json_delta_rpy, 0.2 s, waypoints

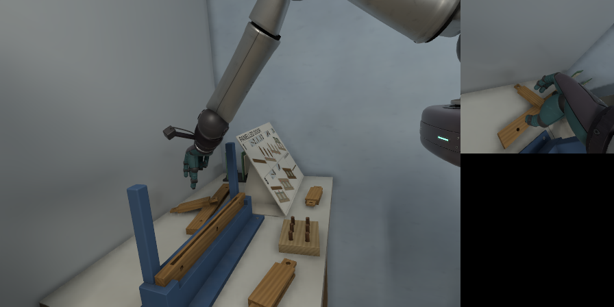R 730 -62 153, 26 -2 -96, 64 -75 19, 63, tips 15 7 125, 24 85 126, 6 86 126, -10 41 66, -21 39 60. Base. Camera 314 571 377, 39 -90 -21, -92 -38 -9

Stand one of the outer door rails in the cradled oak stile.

{"arm": {"position": {"x": 23.9, "y": -51.4, "z": -26.8}, "rotation": {"roll": 0.1, "pitch": 6.0, "yaw": -11.0}, "thumb": {"thumb_x": 0.1, "thumb_y": 0.1, "thumb_z": 0.0}, "index": {"index_x": 0.0, "index_y": 0.2, "index_z": 0.0}, "middle": {"middle_x": 0.0, "middle_y": 0.1, "middle_z": 0.0}, "ring": {"ring_x": -0.1, "ring_y": 0.0, "ring_z": 0.1}, "little": {"little_x": 0.6, "little_y": 0.2, "little_z": 0.2}}}
